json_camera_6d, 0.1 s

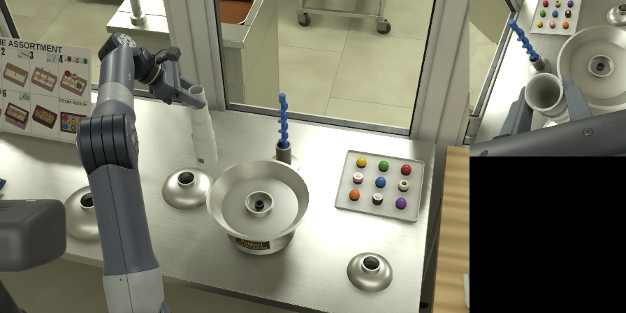R -85 -141 1435, 75 38 55, 14 71 -69, 36. Base. Camera 1298, -7 -69 -72
{"arm": {"position": [-0.085, -0.141, 1.435], "rotation": [0.648, -0.595, -0.476, 0.145, 0.709, -0.690], "gripper": 0.036}, "base": [0.000, 0.000, 0.000]}

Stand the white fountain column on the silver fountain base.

{"arm": {"position": [-0.046, -0.125, 1.402], "rotation": [0.656, -0.519, -0.547, -0.001, 0.725, -0.689], "gripper": 0.027}, "base": [0.000, 0.000, 0.000]}
